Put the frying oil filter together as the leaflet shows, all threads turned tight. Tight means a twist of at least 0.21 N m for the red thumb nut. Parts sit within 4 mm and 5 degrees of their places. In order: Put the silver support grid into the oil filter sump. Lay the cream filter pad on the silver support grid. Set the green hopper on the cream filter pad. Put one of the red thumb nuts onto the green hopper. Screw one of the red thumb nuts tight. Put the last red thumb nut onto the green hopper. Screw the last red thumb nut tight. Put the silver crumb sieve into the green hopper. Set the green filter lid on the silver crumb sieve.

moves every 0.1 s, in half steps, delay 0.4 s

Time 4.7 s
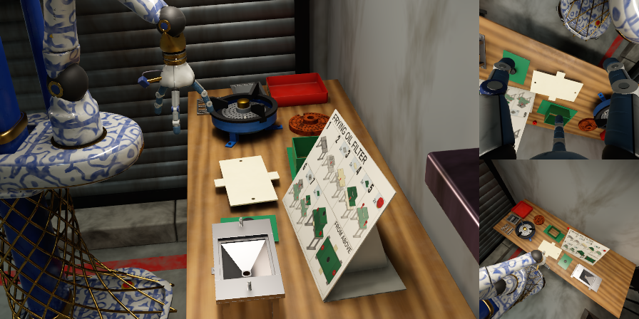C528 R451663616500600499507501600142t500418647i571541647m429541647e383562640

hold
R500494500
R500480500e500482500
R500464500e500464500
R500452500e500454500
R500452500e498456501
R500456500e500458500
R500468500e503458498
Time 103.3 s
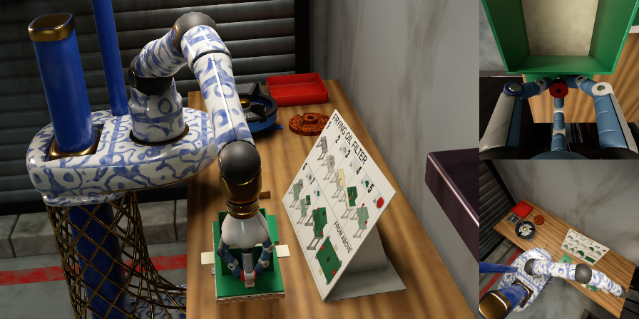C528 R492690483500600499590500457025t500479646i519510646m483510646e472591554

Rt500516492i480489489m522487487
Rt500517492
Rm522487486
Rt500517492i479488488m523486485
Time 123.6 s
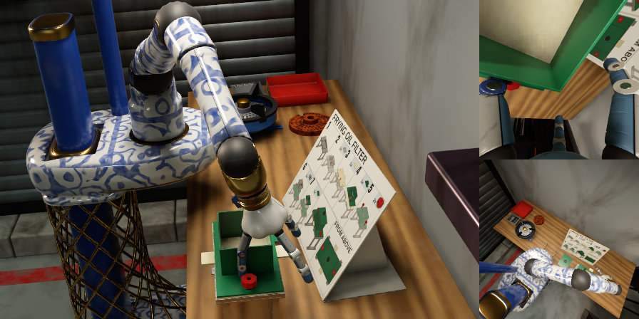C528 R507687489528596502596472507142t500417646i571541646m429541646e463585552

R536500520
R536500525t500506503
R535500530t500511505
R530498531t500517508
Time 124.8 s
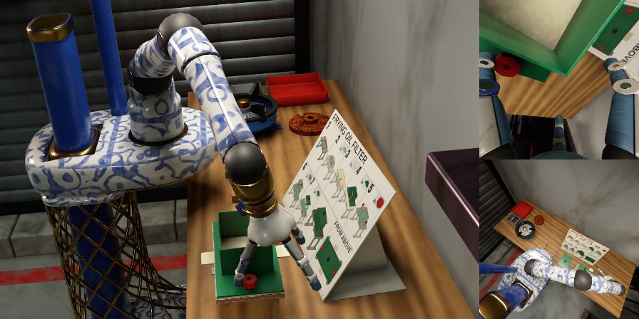C528 R511688486527596501596473511142t500401638i571541646m429541646e466589551

R530498531e515490517
R531498528
hold
Rt500547513
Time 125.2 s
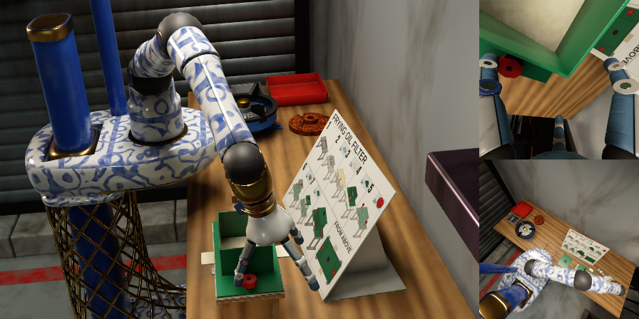C528 R510688486526597501596474511142t500404640i571541646m429541646e466589551

hold
R495504491t500498500
R465494484t500474495
R457490491t500471494
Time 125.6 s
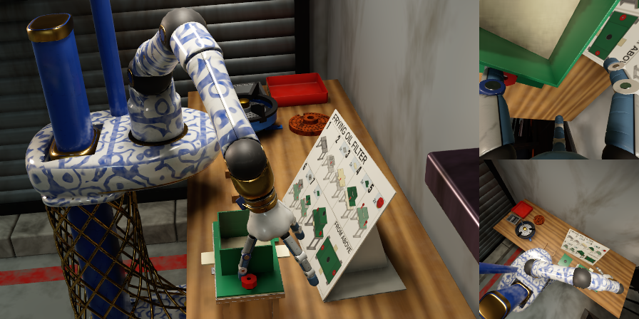C528 R514687491527596502596473508135t500438652i571541646m429541646e468587554

R466494506t500481494
R473480509t500477493
R482452501t500475491
R496448498t500484493
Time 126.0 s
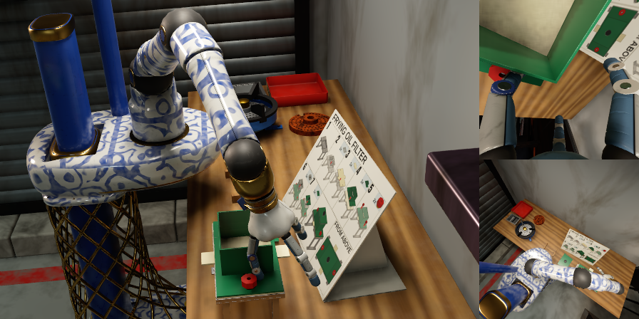C528 R511687489528596502596472507135t500437652i571541646m429541646e465587553

R503472501t500498499
Rt500505502
R500498500t500507503
Rt500504502
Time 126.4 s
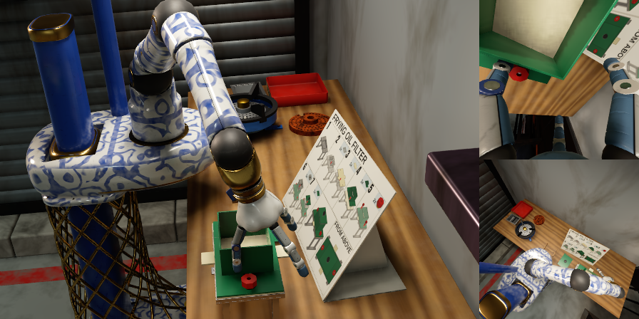C528 R507680490528596502596472506142t500413644i571541646m429541646e463582555

hold
hold
R503500501
R504502500
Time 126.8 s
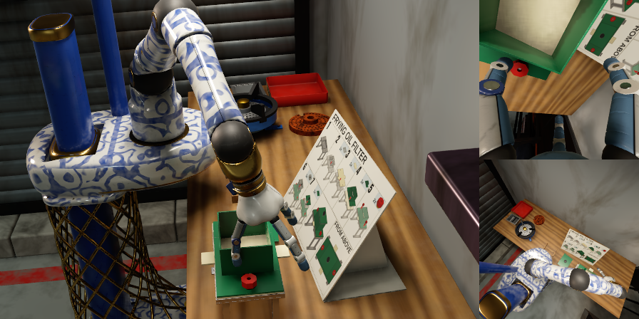C528 R507679490528596502596472506142t500417646i571541646m429541646e463582556

hold
R500500500
hold
R500498500
R500484500
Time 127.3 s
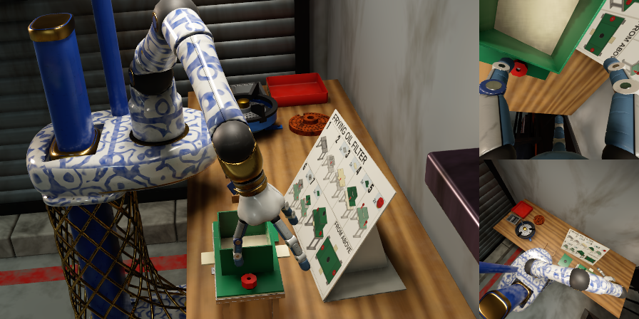C528 R508679490528596502596472507142t500418646i571541646m429541646e463582556

R500466500
R498444508
R496430521
R493422546
R491426573
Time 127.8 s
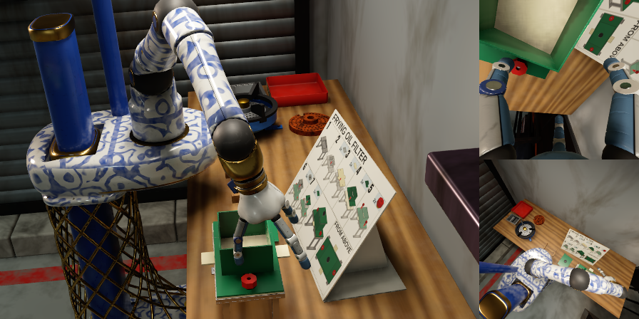C528 R508675490528596502596472506142t500418646i571541646m429541646e463580557

R486434597
R485442610501498502500
R484452613
R485462610
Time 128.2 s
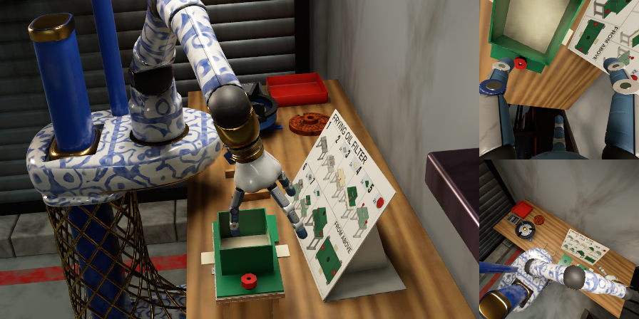C528 R506660499528596501596472506142t500418646i571541646m429541646e459569567

R487484594
R488508577
R492538556
R494564541
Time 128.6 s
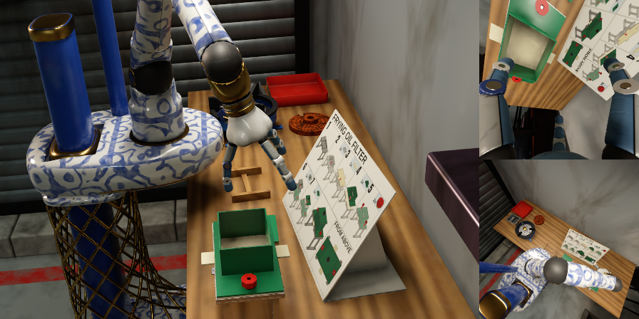C528 R503650521528596501596472507142t500418646i571541646m429541646e452556587

R497584523
R499594510
R499588503
R498572501
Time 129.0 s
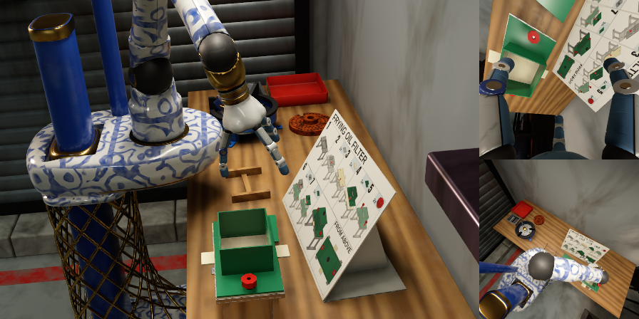C528 R501657535528596502596472507142t500418646i571541646m429541646e450553593

R498550501
R500532500
R500516500
hold
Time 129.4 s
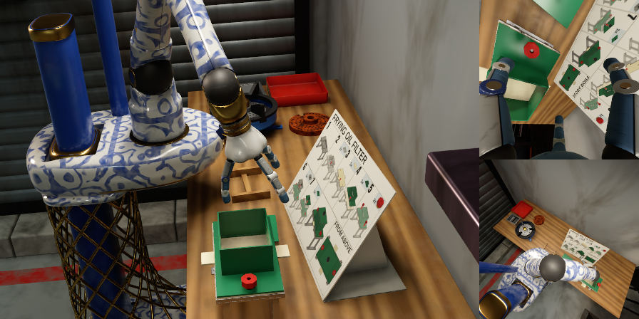C528 R501675536528596502596472507142t500418646i571541646m429541646e455557584

hold
hold
hold
hold
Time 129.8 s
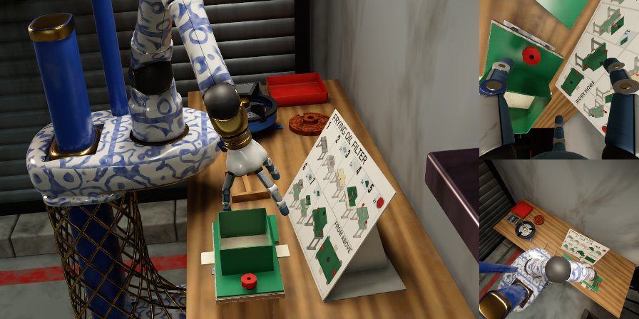C528 R501679536528596502596472507142t500418646i571541646m429541646e456559582

hold
R500518500
R500536500
R502542499
R505534501
R518518506
R531506512
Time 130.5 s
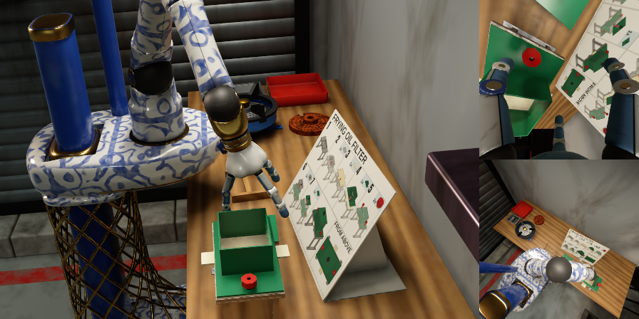C528 R501683536527596502596472507142t500418646i571541646m429541646e457560579

R536502518
R536500520
R534500526t500510504
R530500531t500517508
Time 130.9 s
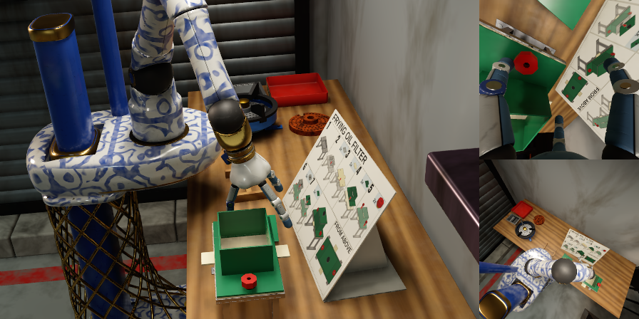C528 R504688537527596502596473507142t500415645i571541646m429541646e459563576

R524498532t500524511
R517498532503508501500t500531514
R517500527t500538517
Rt500543518
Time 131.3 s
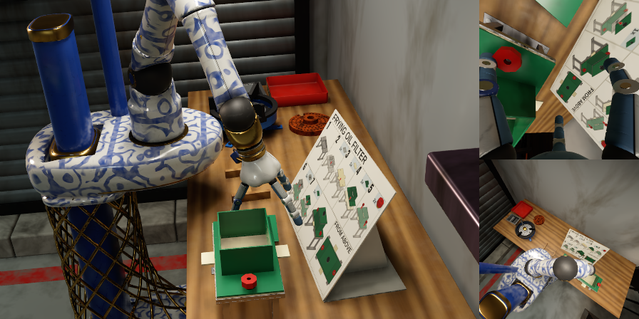C528 R508688538527596501596473510142t500399637i571541646m429541646e462563577

Rt500547518
Rt500552518
R521502523t500555517
R521502527t500554517
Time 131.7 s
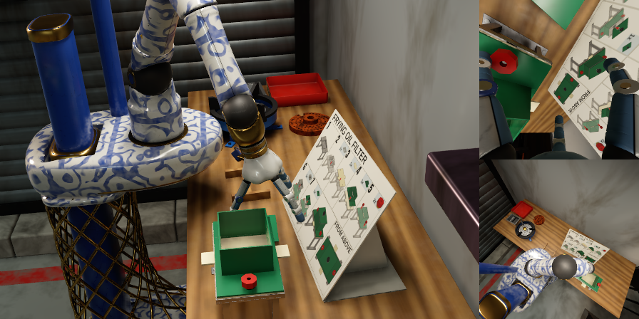C528 R509688540526597501596474512142t500397635i571541646m429541646e462562579

R522502533
R524502532
Rt500552516
R527502521
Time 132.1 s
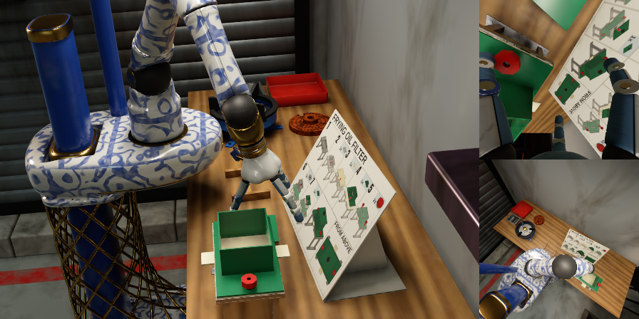C528 R508688541525597501596475513142t500400637i571541646m429541646e463562579

Rt500551516
R522502517
R500496484
R458496465t500496499
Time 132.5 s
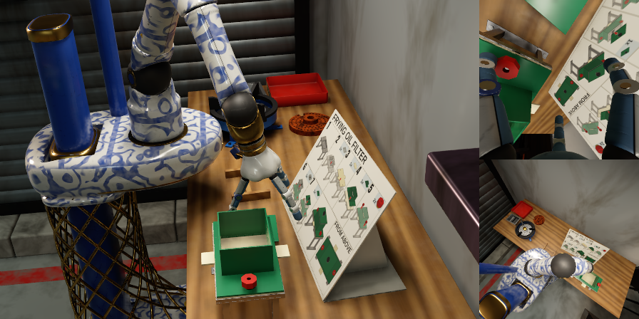C528 R508688542525597501596475512142t500400637i571541646m429541646e463562580

R449490477t500474495
R464488498t500470493
R476470503t500459491
R479448501t500453488
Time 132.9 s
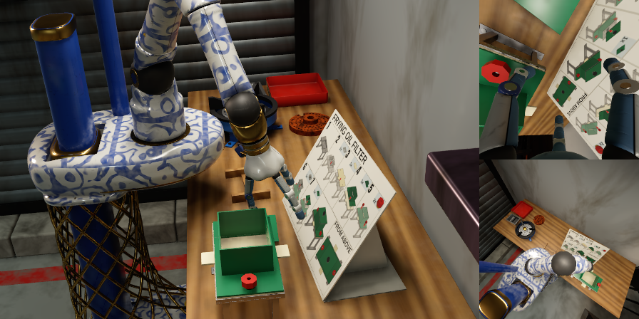C528 R507688542527596502596473507127t500449653i571541646m429541646e461562579

R486458499t500451485
R500484500t500492496
Rt500508503
Rt500513506
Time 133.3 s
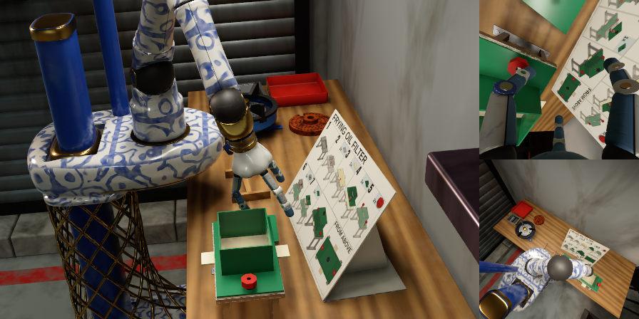C528 R502681541528596502596472507142t500420647i571541646m429541646e456558583

R499496503t500508504
R501482502
R500466500
R499448491
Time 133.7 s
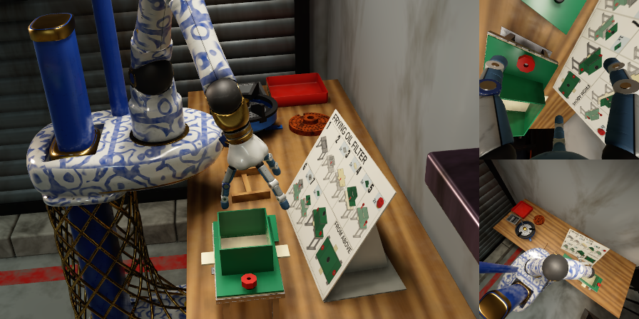C528 R501679541527596502596473507142t500415645i571541646m429541646e455557585

R501438478
R503440451
R506454424
R507470400
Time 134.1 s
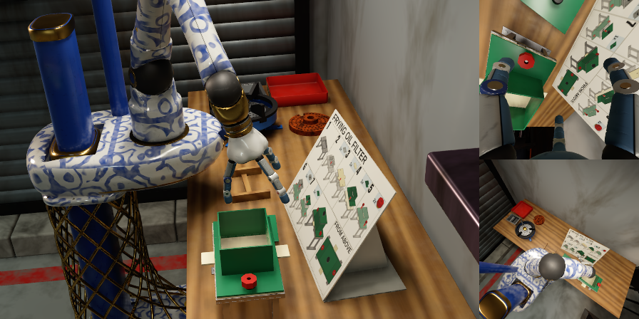C528 R502672541527596502596473507142t500418647i571541646m429541646e453555589

R507480384
R508486378
R508488378499500498500
R508494385
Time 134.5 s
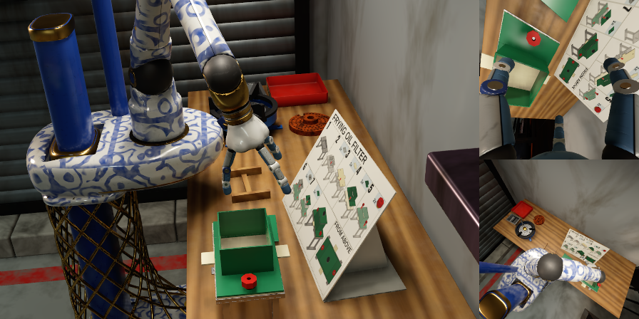C528 R503662526527596502596473507142t500418647i571541646m429541646e454557585

R505502392499500498500
R505520408
R504538425
R504554449
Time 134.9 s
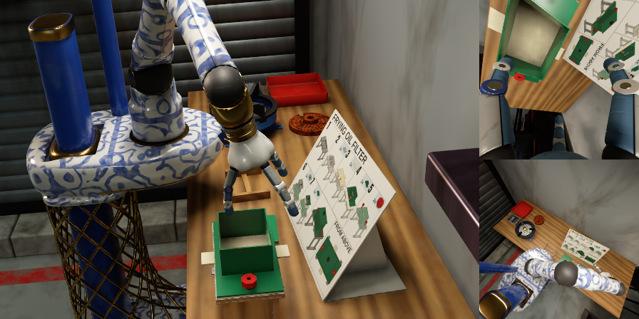C528 R504659501527596503596473507142t500418647i571541646m429541646e459568568

R503562466
R503560482
R500554493
R500540500
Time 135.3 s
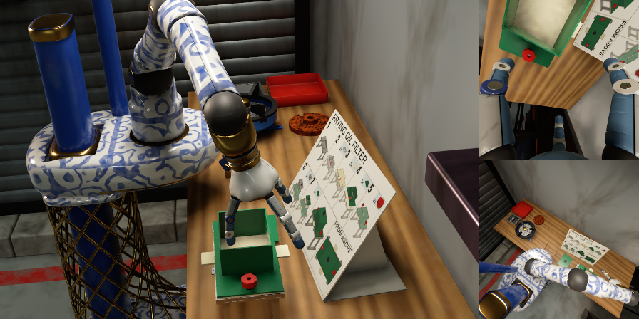C528 R505667484527596503596473507142t500418647i571541646m429541646e462581555

R500526500
hold
hold
R501500502
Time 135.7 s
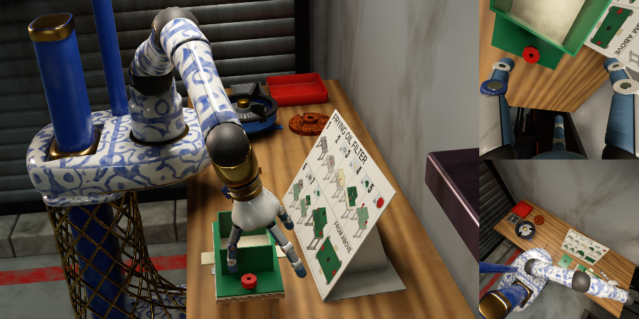C528 R505678482527596503596473507142t500418647i571541646m429541646e463587551

hold
hold
hold
hold
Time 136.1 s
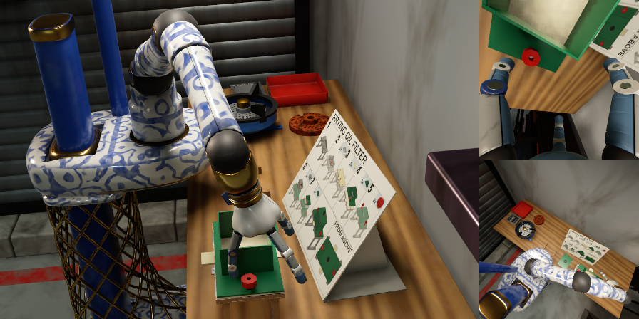C528 R505679482527596502596473507142t500418647i571541646m429541646e463588551

R499518498499500498500
R500536496
R500540496
R503534498
R518520506
R532506514
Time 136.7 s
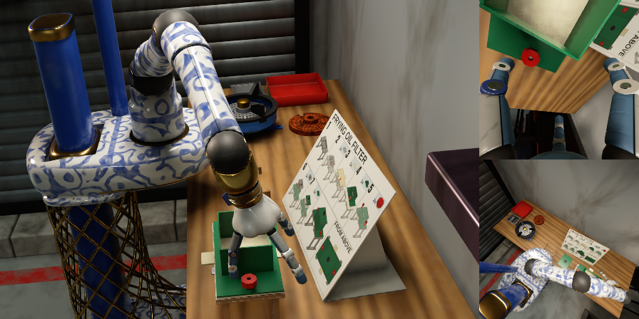C528 R505682482528596502596472507142t500418647i571541646m429541646e463589550

R536500518
R537500522
R535500528t500509503
R533498531t500515506
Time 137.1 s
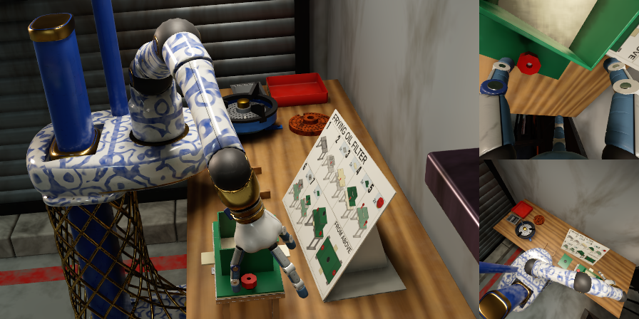C528 R508688482528596502596472507142t500417646i571541646m429541646e465592549

R528496535t500521509
R523496535t500527512
Rt500531514
Rt500536515
